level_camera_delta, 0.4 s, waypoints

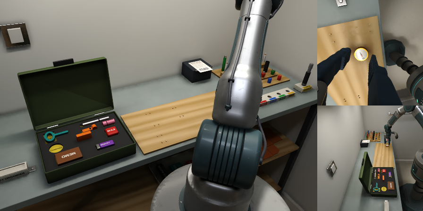R 333 653 931, -1 99 -11, -4 -11 -99, 50. Base. Camera 1572, 1 57 82, 100 -2 0

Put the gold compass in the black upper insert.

R496533502500500500500 B500500500
